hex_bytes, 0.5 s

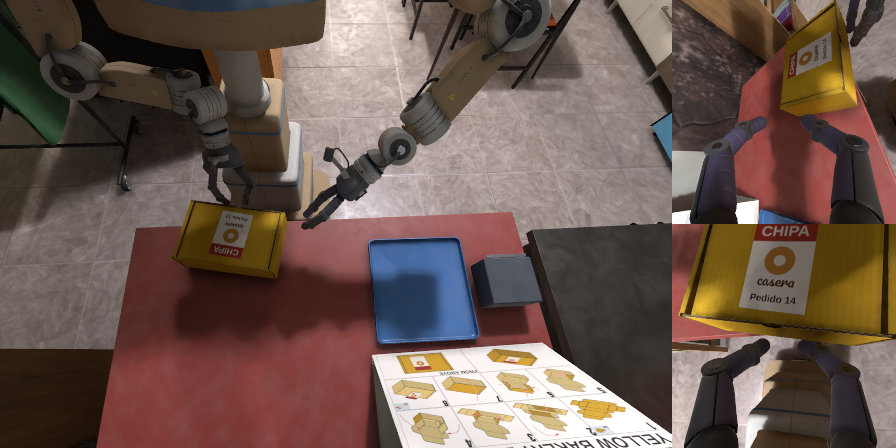R -221 732 356, 13 82 -55, -99 17 2, 32, tips 0 -25 146, 0 24 147. L -30 627 266, -74 50 -46, -1 67 74, 39, tips 0 28 146, 0 -28 147. Base. Camera 800, 4 93 37, 100 -5 0

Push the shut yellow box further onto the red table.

9638448EA8727D9749C018008008008008008008067FF806800800800B04800800800800800800800800800
